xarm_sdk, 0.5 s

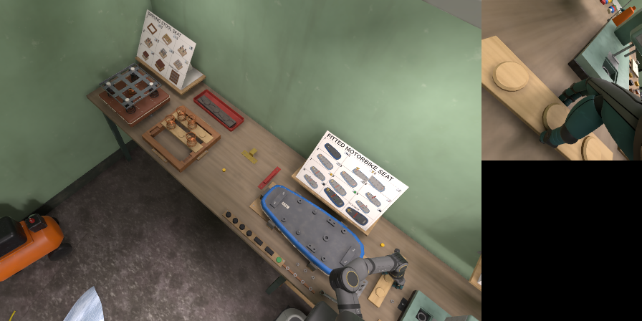R 507 -11 19, 0 20 -98, 4 -98 -20, 57, tips 13 4 104, 17 74 105, 3 73 105. Base. Camera -230 408 1515, 41 30 -86, 68 -73 7
arm.set_servo_cartesian([506.5, -11.0, 18.7, -168.7, -0.4, 2.1])
arm.set_gripper_position(597)
arm.move_thumb(12.7, 4.4, 104.3)
arm.move_index(17.4, 73.8, 105.2)
arm.move_middle(3.5, 73.4, 105.2)
base.move(0.0, 0.0, 0.0)

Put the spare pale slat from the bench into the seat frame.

arm.set_servo_cartesian([506.6, -11.1, 17.9, -168.8, -0.3, 2.1])
arm.set_gripper_position(328)
arm.move_thumb(15.6, 43.9, 95.3)
arm.move_index(16.8, 44.7, 100.2)
arm.move_middle(3.5, 56.2, 102.0)
base.move(0.1, 0.0, 0.0)
